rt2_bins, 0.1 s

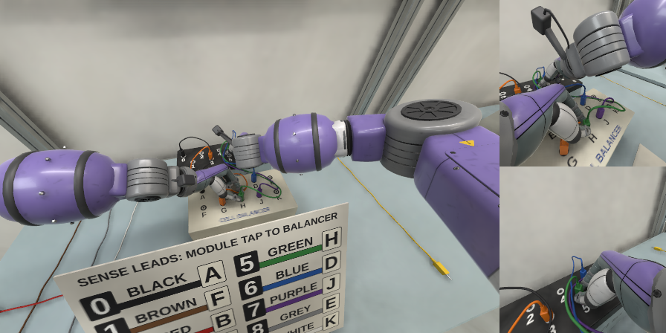R 603 68 121, 33 56 -76, 86 -51 1, 0, tips 16 36 125, 16 58 126, 7 45 63, -10 43 56. L 415 30 125, -17 -62 -77, -96 27 0, 0, tips 16 -37 124, 16 -58 127, 6 -45 63, -10 -43 56. Base. Head 0 46. Camera 147 0 511, 70 0 -72, 0 -100 0

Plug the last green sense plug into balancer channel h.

0 128 128 126 128 128 128 255 128 128 128 128 128 128 128 128 128 128 128 128 128 128 128 128 128 128 254 128 128 128 128 128 128 128 128 128 128 128 128 128 128 128 128 128
